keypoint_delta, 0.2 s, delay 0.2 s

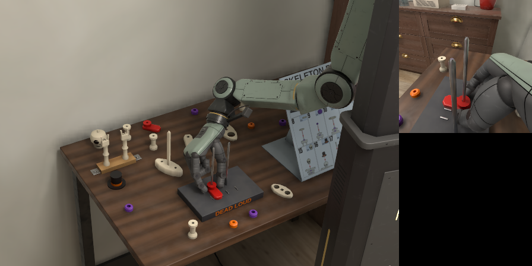R 71 1174 1352, 24 84 -49, -87 -4 -50, 16, tips 20 32 149, 20 81 149, 8 53 81, -14 50 72. Base. Camera 1216, 2 60 80, 100 -3 0

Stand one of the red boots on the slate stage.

R494495511504499502496499498t499499500i500500500m500500501r500500501 B500500500
